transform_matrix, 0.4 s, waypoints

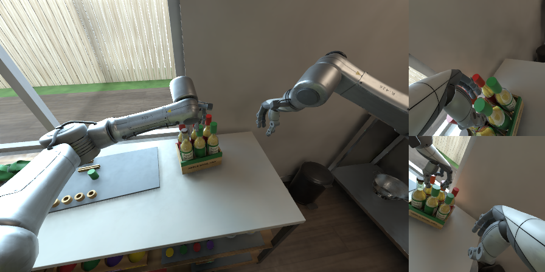R 605 -220 1132, 0 0 -100, 98 18 0, 35, tips 14 25 134, 26 76 136, 7 77 135, -11 44 71. L 705 28 1071, 0 0 -100, -97 24 0, 44, tips 14 -21 134, 26 -81 136, 7 -81 135, -11 -44 70. Base. Camera 142 0 1487, 76 1 -65, 1 -100 0
right matrix: -0.178 0.984 0.000 0.605 0.984 0.178 0.005 -0.220 0.005 0.001 -1.000 1.132; gripper: 0.035; thumb: 0.014 0.025 0.134; index: 0.026 0.076 0.136; middle: 0.007 0.077 0.135; ring: -0.011 0.044 0.071
left matrix: -0.244 -0.970 0.004 0.705 -0.970 0.244 -0.003 0.028 0.002 -0.005 -1.000 1.071; gripper: 0.044; thumb: 0.014 -0.021 0.134; index: 0.026 -0.081 0.136; middle: 0.007 -0.081 0.135; ring: -0.011 -0.044 0.070
base: 0.000 0.000 0.000

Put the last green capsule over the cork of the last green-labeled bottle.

right matrix: -0.178 0.984 0.000 0.605 0.984 0.178 0.003 -0.220 0.003 0.001 -1.000 1.132; gripper: 0.036
left matrix: -0.245 -0.970 0.004 0.695 -0.970 0.245 -0.001 0.078 0.000 -0.005 -1.000 1.111; gripper: 0.046; thumb: 0.013 -0.019 0.134; index: 0.026 -0.082 0.136; middle: 0.007 -0.082 0.135; ring: -0.011 -0.044 0.072
